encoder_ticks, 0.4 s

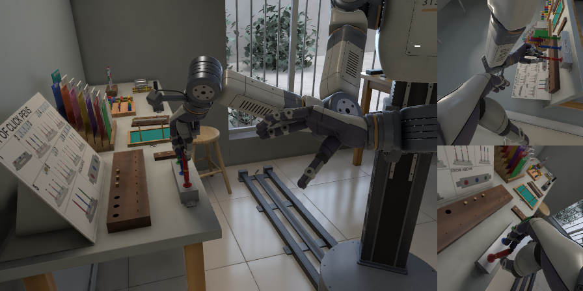R joints 46 -2 50 87 -74 -99 62, 443 -563 128, 0 0 -100, -63 -77 0, 23, tips 15 28 124, 24 65 125, 6 66 125, -10 39 64, -21 39 58. L joints 53 -6 -61 63 108 -32 -110, 564 -298 208, 48 -71 -52, 51 71 -49, 96, tips 15 12 123, 21 -106 124, 4 -106 125, -13 -107 122, -28 -104 102. Torso joints 717. Base. Camera 1085 -207 453, -85 -35 -39, -36 93 -4
2568,2027,2620,3037,1211,923,2756,23,15,28,124,24,65,125,6,66,125,-10,39,64,-21,39,58,2655,1977,1350,2762,3277,1679,792,96,15,12,123,21,-106,124,4,-106,125,-13,-107,122,-28,-104,102,717,0,0,2048

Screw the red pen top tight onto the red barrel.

2375,2068,2543,3253,1616,1000,2280,23,14,27,124,23,65,125,6,66,125,-10,40,66,-21,39,59,2657,1976,1348,2762,3275,1680,795,96,15,12,123,21,-106,124,4,-106,125,-13,-107,122,-28,-104,102,716,0,0,2048
